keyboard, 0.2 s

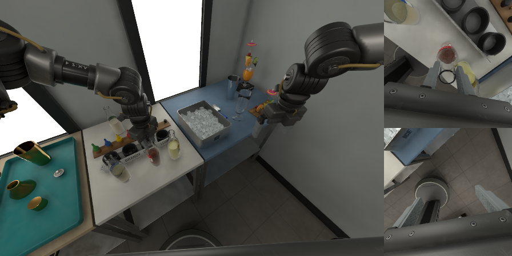R 289 388 336, 0 100 0, 99 0 15, 110. L -188 495 368, -1 100 0, 47 0 88, 34. Base. Camera 668, 0 74 68, 100 0 0

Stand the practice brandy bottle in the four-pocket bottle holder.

L> x34
